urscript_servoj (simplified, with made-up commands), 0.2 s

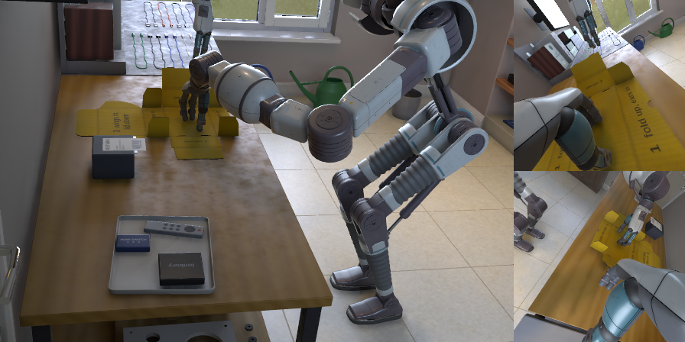R joints 120 70 -86 107 94 -78 -45, 658 -401 911, 2 -42 -91, 19 89 -41, 107, tips 22 -5 153, 30 121 155, 6 124 155. L joints 93 33 -67 97 77 -62 -20, 728 -29 783, 0 0 -100, -26 97 0, 61, tips 21 -18 153, 30 -98 155, 6 -99 155. Torso joints 355. Base. Camera 1028 1817 1633, -24 -85 -48, -97 22 9
right: servoj([2.0909, 1.2299, -1.5062, 1.8724, 1.6464, -1.3670, -0.7843])
right: rq_move(27)
right: set_thumb([0.022, -0.005, 0.153])
right: set_index([0.030, 0.121, 0.155])
right: set_middle([0.006, 0.124, 0.155])
left: servoj([1.6148, 0.5715, -1.1766, 1.6937, 1.3516, -1.0868, -0.3434])
left: rq_move(125)
left: set_thumb([0.021, -0.018, 0.153])
left: set_index([0.030, -0.098, 0.155])
left: set_middle([0.006, -0.099, 0.155])
set_torso([0.355])
set_base([0.000, 0.000, 0.0000])

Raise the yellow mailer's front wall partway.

right: servoj([2.0661, 1.2759, -1.4879, 1.9468, 1.6591, -1.2913, -0.7803])
right: rq_move(42)
right: set_thumb([0.021, -0.001, 0.153])
right: set_index([0.030, 0.117, 0.155])
right: set_middle([0.005, 0.119, 0.155])
left: servoj([1.5976, 0.5716, -1.1834, 1.6821, 1.3442, -1.0697, -0.3598])
left: rq_move(128)
left: set_thumb([0.021, -0.018, 0.154])
left: set_index([0.030, -0.097, 0.154])
